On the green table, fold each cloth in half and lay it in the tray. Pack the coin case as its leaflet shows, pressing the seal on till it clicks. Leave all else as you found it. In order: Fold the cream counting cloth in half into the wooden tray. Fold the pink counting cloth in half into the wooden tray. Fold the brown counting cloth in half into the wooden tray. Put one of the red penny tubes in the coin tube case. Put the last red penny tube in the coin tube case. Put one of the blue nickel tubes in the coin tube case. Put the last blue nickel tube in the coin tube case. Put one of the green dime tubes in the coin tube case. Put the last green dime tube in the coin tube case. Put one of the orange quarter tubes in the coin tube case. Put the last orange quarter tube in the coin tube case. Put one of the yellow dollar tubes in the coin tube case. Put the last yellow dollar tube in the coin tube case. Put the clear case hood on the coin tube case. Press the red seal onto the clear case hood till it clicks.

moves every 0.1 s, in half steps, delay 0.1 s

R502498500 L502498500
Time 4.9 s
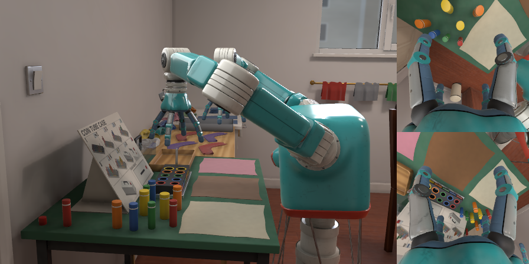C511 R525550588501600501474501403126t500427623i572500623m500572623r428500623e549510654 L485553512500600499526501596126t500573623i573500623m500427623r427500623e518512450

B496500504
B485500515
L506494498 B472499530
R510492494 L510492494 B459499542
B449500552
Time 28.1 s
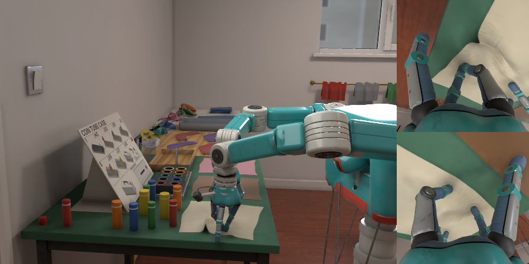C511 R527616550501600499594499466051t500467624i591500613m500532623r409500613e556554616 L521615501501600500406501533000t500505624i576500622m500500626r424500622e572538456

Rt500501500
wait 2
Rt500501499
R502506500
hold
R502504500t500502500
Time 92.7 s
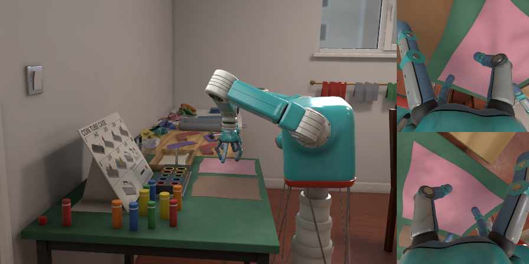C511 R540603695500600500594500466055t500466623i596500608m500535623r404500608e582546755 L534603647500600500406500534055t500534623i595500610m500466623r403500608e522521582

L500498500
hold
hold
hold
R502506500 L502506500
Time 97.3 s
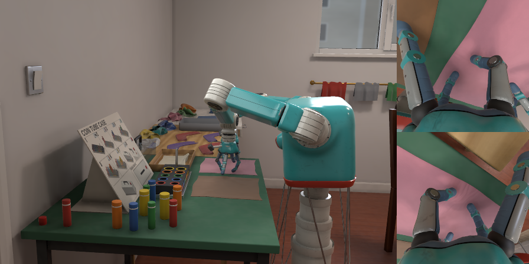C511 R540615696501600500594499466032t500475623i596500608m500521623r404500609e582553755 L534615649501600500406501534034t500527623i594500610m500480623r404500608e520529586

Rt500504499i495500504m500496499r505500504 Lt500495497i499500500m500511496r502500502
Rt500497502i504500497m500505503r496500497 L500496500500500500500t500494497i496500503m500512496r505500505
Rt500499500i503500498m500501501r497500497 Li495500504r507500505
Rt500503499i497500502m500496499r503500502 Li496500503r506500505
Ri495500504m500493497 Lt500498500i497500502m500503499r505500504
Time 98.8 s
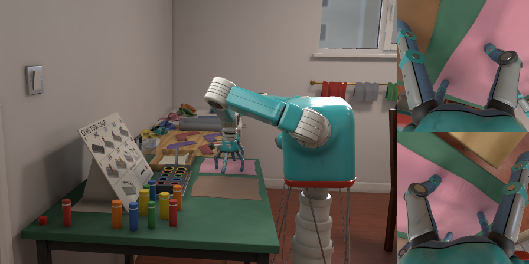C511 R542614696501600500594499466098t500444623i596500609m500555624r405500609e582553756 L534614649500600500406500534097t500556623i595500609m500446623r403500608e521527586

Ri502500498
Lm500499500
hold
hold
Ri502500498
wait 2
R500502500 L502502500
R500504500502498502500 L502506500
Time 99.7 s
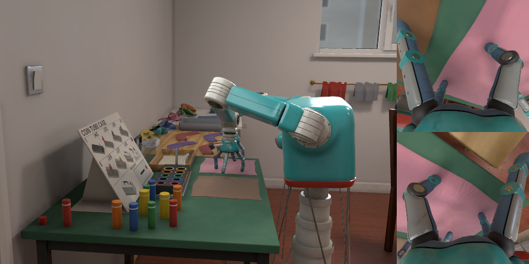C511 R542614696501600500594499466100t500444623i595500610m500557623r404500609e582553756 L534614649500600500406500534099t500556623i596500609m500444623r403500608e521527586

R500504500
R502500500500500500500
hold
hold
hold
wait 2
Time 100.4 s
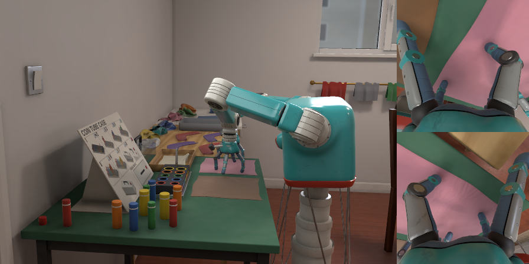C511 R542615696501600500594499466100t500444623i595500610m500557623r404500609e582553756 L535615649500600500406500534099t500556623i596500609m500444623r403500608e521528586

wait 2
R502498500 L500498500
R502500500 L500500500
R502502500 L502504500
R502504500 L502504500
R502504500 L502504498
hold
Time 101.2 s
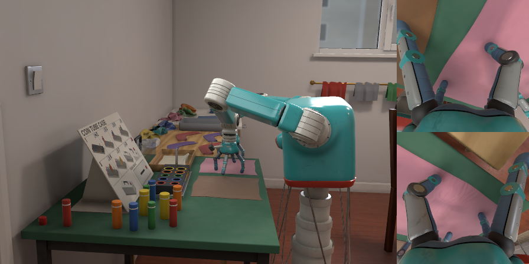C511 R542616696501600500594499466100t500444623i595500610m500557623r404500609e582553756 L534616649500600500406500534099t500556623i596500609m500444623r403500608e521529587

hold
Rm500500501 L502502500
Rt500499500
Lt500500501m500499501
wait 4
R502502500 Lm500498500
R502502500500500500500 Lt500501500
L502502500
hold
hold
hold
Lt500501499
Rm500501500
hold
Lm500498500
hold
L502502498500500500500
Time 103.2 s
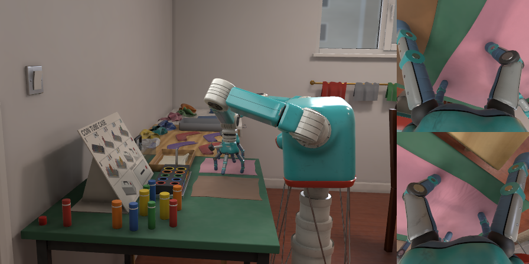C511 R542616696501600500594499466100t500443623i595500610m500556623r404500609e582554756 L534616649500600500406500534100t500557623i596500609m500444623r403500608e521529587

L502502498500500498500m500497499
hold
hold
Rt500499501 Lt500500501m500501500
L502502500
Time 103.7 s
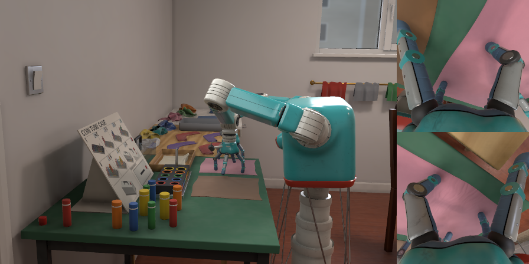C511 R542616696501600500594499466100t500443623i595500610m500556623r404500609e582554756 L534616649501600500406501534103t500557622i596500609m500441623r403500608e520529586

hold
Rm500502500 Lt500499501
Rt500499500
hold
Rt500499499 Lt500499500
L502504500500500500500
L502504498500500502500
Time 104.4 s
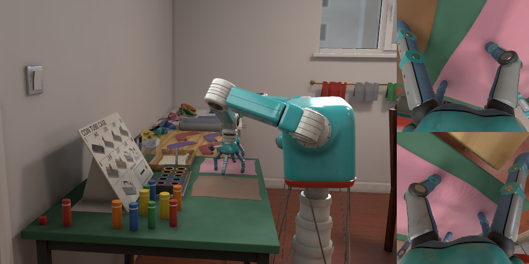C511 R542616696501600500594499466100t500443623i595500610m500556623r404500609e582553756 L534616649500600500406500534101t500557623i596500609m500442623r403500608e521529586

L502502498
Lm500501501
Lt500499500m500502501
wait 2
Rt500508500m500492500 Lt500492500i501500499m500510501
Rt500512500m500488500 Lt500488500m500513500
hold
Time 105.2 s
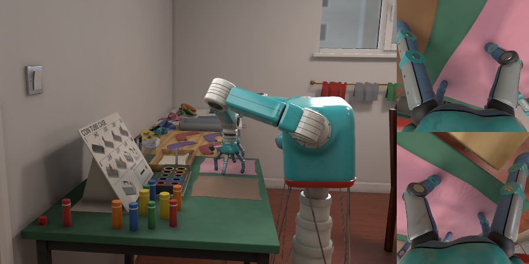C511 R542616696501600500594499466097t500445623i595500610m500556623r404500609e582554756 L535616649500600500406500534099t500555623i595500609m500443623r403500608e521528587

Rt500509500m500488500 Lt500491500m500513500
Rt500507500m500488500 Lt500493500m500513500
R500502500t500506500m500488500 Lt500494500
Rt500507500i501500499 Lt500494500m500500501
Rt500507500m500501500 Lt500493500
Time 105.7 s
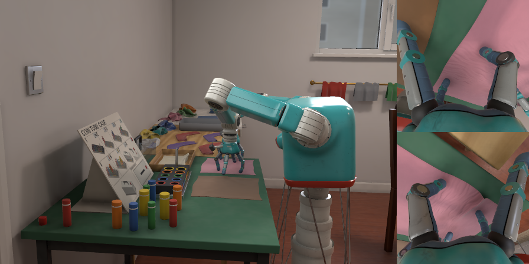C511 R542616696501600500594499466080t500454623i595500610m500548623r404500609e582554756 L535616649500600500406500534081t500546623i595500610m500451623r403500608e521528587

Rt500501500m500493500 L498502500t500501500i501500499m500506500
R502502500t500505500i499500500m500486499r504500503 Lt500498499i499500500m500514499r502500502
Rt500507499i496500503m500482498r505500504 Lt500495499i496500503m500520498r505500504
Rt500508499i495500504m500483498r505500504 Lt500493499i494500504r505500504
Rt500510499i495500503m500486498r505500504 Lt500492499i495500504m500517498r505500504
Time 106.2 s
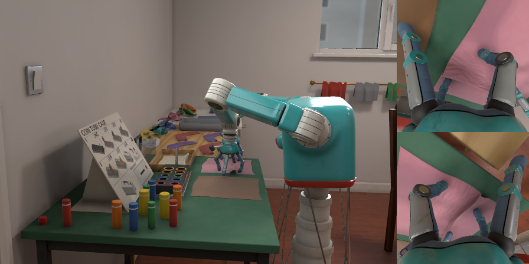C511 R542616696501600500594499466069t500457623i591500613m500540623r407500611e582554756 L535616649500600500406500534073t500543623i592500612m500456622r405500610e521528587

Rt500510499i497500502m500491499r505500504 Lt500491499i497500502m500514498r505500504
Rt500508499m500496500r506500504 Li499500501m500509499r505500504
R504500500i502500498r506500504 Lm500504500r505500504
Rt500504500i505500497m500500501 Lt500497500m500501501r505500504
Ri506500495m500501501r502500501 Li502500498r502500501
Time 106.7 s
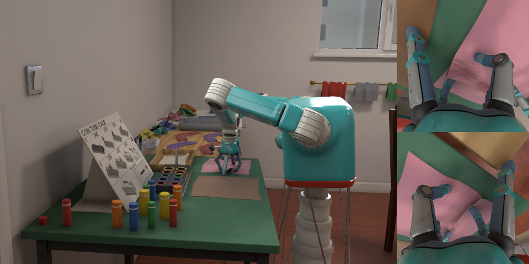C511 R541616696500600500594500466048t500465622i583500619m500527621r415500617e582554756 L534616649499600501406499534047t500534622i586500617m500474621r411500615e521528587

Rt500502500i507500495r498500499 Lt500498501i503500497m500499501r499500499
Ri507500495m500501501r496500497 Li504500497r497500498
Rt500502500m500501501r495500497 Li501500499r495500496
Ri506500496r495500497 Li501500499m500499501r495500496
Ri504500497r496500497 Li501500499r496500496
